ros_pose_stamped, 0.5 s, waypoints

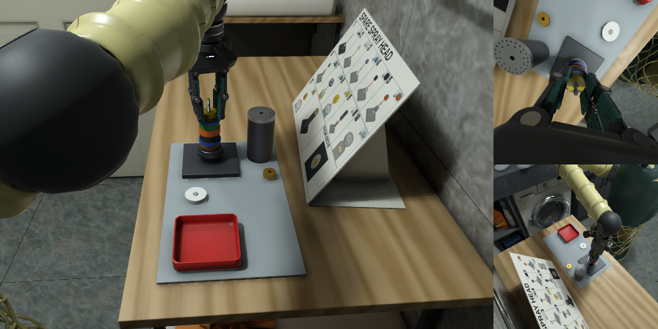R 642 243 140, 0 0 -100, -97 -23 0, 28. Camera 644 -502 540, 8 80 -59, 100 -9 2
pose: {position: {x: 0.6417, y: 0.2433, z: 0.1403}, orientation: {x: -0.784, y: 0.620, z: 0.001, w: 0.001}}
gripper: {position: 0.0284}

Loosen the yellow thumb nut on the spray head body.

pose: {position: {x: 0.6416, y: 0.2422, z: 0.1410}, orientation: {x: -0.991, y: 0.133, z: 0.000, w: 0.005}}
gripper: {position: 0.0193}
